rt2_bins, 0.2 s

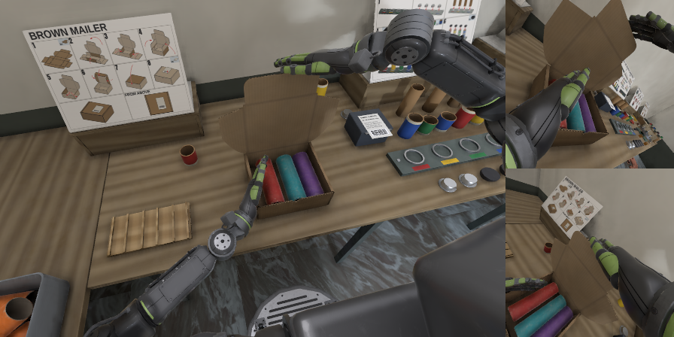R 520 -40 326, 10 26 -96, 84 50 22, 30, tips 55 104 75, 27 143 97, 4 153 102, -18 145 98, -39 123 85. L 399 32 134, 7 -100 -4, -100 -7 -5, 29, tips 55 -104 74, 27 -143 97, 5 -153 102, -18 -144 98, -40 -123 85. Base. Camera 82 173 686, 58 -10 -81, -21 -98 -3

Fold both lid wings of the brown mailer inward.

0 128 128 128 128 128 128 176 128 128 128 128 128 128 128 128 128 128 128 128 128 128 128 128 128 128 128 128 128 178 128 128 128 128 128 128 128 128 128 128 128 128 127 128 127 128 128 128
